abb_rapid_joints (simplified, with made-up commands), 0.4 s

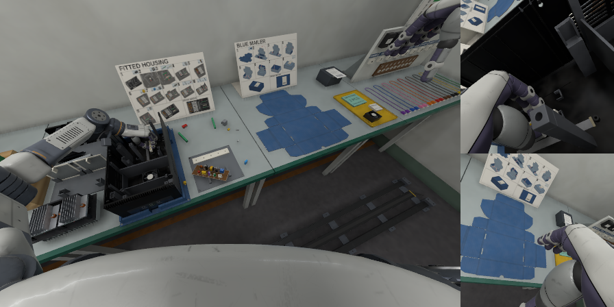R joints 0 119 21 106 -72 66 -154, 487 -391 451, 0 0 -100, 100 0 0, 96, tips 15 -12 123, 21 106 124, 4 106 125, -13 107 122, -28 104 102. L joints 55 56 -66 63 117 -61 -75, 584 380 29, 0 -7 -100, -44 90 -6, 7, tips 14 -35 124, 23 -56 126, 6 -58 125, -10 -42 56, -22 -41 51. Torso joints 678. Base. Head 0 54. Camera 123 0 613, 58 0 -81, 0 -100 0
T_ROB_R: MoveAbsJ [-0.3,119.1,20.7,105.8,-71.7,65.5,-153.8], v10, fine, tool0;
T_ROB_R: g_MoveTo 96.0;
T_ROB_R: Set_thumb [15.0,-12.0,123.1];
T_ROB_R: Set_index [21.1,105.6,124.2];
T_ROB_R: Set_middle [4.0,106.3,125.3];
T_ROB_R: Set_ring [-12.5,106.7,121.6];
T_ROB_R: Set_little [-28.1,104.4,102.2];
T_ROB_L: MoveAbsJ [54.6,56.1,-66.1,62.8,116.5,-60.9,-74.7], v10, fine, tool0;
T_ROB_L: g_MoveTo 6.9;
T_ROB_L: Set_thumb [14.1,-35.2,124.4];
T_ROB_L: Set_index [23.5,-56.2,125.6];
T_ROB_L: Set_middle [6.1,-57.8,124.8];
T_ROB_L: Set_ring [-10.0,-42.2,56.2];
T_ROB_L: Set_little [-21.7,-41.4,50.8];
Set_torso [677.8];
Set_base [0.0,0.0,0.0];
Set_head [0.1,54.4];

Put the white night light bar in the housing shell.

T_ROB_L: MoveAbsJ [54.1,55.6,-66.0,62.1,116.5,-60.6,-75.3], v20, fine, tool0;
T_ROB_L: g_MoveTo 0.0;
T_ROB_L: Set_thumb [16.5,-53.5,118.0];
T_ROB_L: Set_index [21.5,-46.4,121.7];
T_ROB_L: Set_middle [5.8,-50.4,122.0];
T_ROB_L: Set_ring [-10.5,-41.7,56.8];
T_ROB_L: Set_little [-21.2,-41.0,51.6];
Set_base [-0.1,0.1,0.0];
Set_head [0.0,54.3];
